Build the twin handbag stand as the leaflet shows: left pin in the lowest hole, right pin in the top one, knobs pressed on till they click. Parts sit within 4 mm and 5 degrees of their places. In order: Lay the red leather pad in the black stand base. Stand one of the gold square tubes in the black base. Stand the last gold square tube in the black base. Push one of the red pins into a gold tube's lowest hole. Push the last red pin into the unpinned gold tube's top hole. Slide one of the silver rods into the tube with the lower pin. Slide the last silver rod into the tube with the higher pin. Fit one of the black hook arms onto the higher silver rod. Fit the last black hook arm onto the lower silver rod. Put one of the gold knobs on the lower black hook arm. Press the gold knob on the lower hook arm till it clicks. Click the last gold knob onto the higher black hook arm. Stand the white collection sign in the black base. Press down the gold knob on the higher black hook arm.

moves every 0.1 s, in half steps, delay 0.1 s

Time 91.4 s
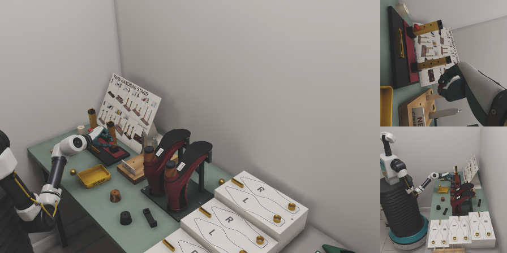C531 R409729598564567536490461591008t514535624i524557626m506558625r489543556l478542551e367735486

R459498511491474468500
R459498511492474467500
R461500510494472467500
R461502510494474467500t503513496i498492497m500495497
R463500511493474469500i498491497
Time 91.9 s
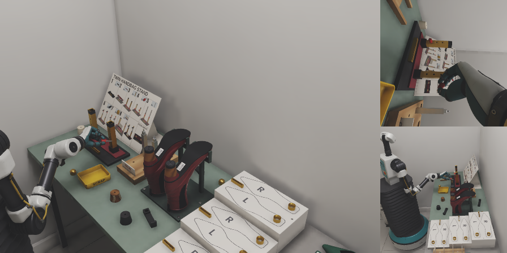C531 R399729601571551548460473588008t514535624i524557626m506558625r489543556l478542551e357737485

R462500513494474467500t503514496m500494497
R464500513494474467500t503515495
R471502514495478470500t503516495i497490497
R478502517494480472500
R495504522496484479500i497490496
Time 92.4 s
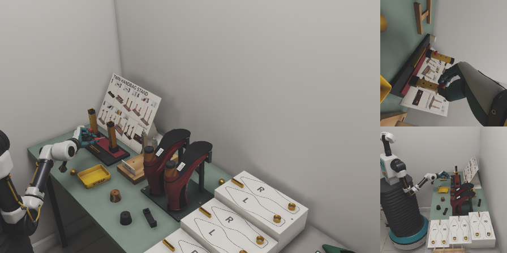C531 R391730604571534561438491578008t515535624i525557626m507558625r489543556l478542551e351738485

R509502525497488486500t503515495m499493497
R518500525499494493500
R516498519
R510496513
R506496507
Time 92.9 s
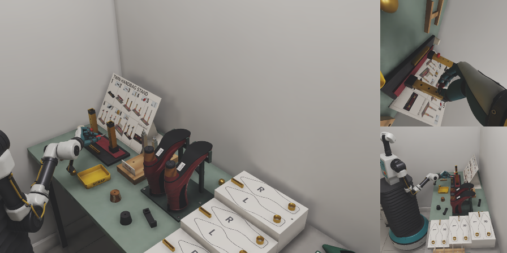C531 R393730610569527567431500572008t515535624i524557626m506557625r489543556l478542551e355737489

hold
hold
hold
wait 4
R501496498501498498500
R503496499503494499500
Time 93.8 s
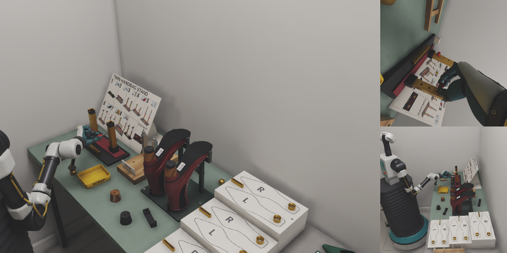C531 R394730611569527567431500572008t515535624i524557626m506557625r489543556l478542551e356737490

R503496499503494497500
R503496499503494499500
R503496499501494498500
R503496499501492498500
hold
